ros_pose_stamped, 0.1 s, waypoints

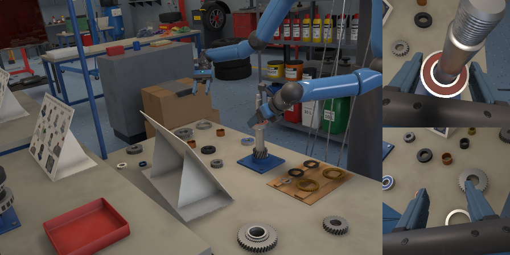R 478 -489 203, 44 63 -64, 82 -57 0, 57. L 401 -19 185, 20 -74 -65, -97 -26 0, 72. Base. Camera 987 1132 695, -24 -90 -37, -95 30 -11
right_pose: {position: {x: 0.4781, y: -0.4888, z: 0.2032}, orientation: {x: -0.803, y: -0.419, z: -0.375, w: 0.196}}
right_gripper: {position: 0.0570}
left_pose: {position: {x: 0.4008, y: -0.0194, z: 0.1854}, orientation: {x: 0.720, y: -0.552, z: 0.335, w: 0.255}}
left_gripper: {position: 0.0717}
base: {forward: 0.0000, left: 0.0000, turn_left: 0.000}

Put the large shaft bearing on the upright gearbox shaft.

right_pose: {position: {x: 0.4780, y: -0.4888, z: 0.2034}, orientation: {x: -0.804, y: -0.419, z: -0.373, w: 0.198}}
left_pose: {position: {x: 0.3991, y: -0.0206, z: 0.1708}, orientation: {x: 0.719, y: -0.550, z: 0.339, w: 0.257}}
left_gripper: {position: 0.0590}
base: {forward: 0.0003, left: 0.0001, turn_left: -0.001}
